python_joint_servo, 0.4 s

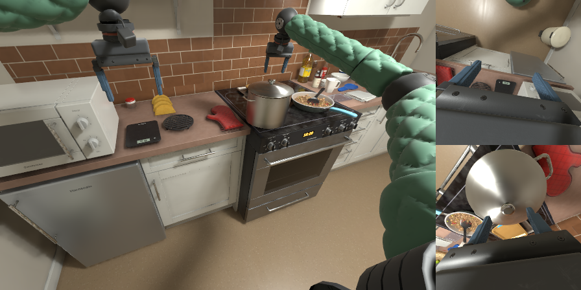R joints 96 59 -77 74 78 -96 38, 908 -627 1214, 23 -10 -97, 42 91 0, 75. L joints 112 31 -86 110 112 -98 81, 641 6 1280, 0 0 -100, 0 100 0, 110. Torso joints 684. Camera 145 -35 1456, 74 -28 -61, -36 -93 0
right.servo_j([1.674, 1.031, -1.350, 1.291, 1.368, -1.670, 0.656])
right.gripper.move(0.075)
left.servo_j([1.950, 0.545, -1.500, 1.920, 1.962, -1.703, 1.414])
left.gripper.move(0.110)
torso.move(0.684)

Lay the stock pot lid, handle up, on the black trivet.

right.servo_j([1.635, 1.016, -1.352, 1.250, 1.349, -1.629, 0.631])
right.gripper.move(0.062)
left.servo_j([1.950, 0.544, -1.500, 1.919, 1.962, -1.703, 1.413])
